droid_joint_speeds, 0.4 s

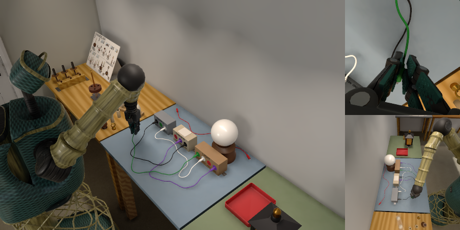R joints 131 2 50 118 -59 -44 42, 530 132 91, 1 0 -100, -71 71 0, 11. Torso joints 582. Camera 212 -1362 1335, 28 74 -61, 92 -39 -6

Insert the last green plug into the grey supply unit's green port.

[-0.03, -0.04, -0.16, -0.26, 0.23, 0.02, 0.34, 1.00, -0.001]
